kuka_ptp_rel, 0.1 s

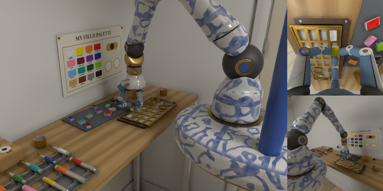R joints -18 36 -27 118 30 32 -2, 460 -34 35, 0 0 -100, 87 -49 0, 17, tips 0 -17 133, 15 10 133, -13 7 132. Torso joints 531. Base. Camera -77 761 474, 49 -79 -37, -85 -53 1

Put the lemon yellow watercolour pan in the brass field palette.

GRIP(2.8)
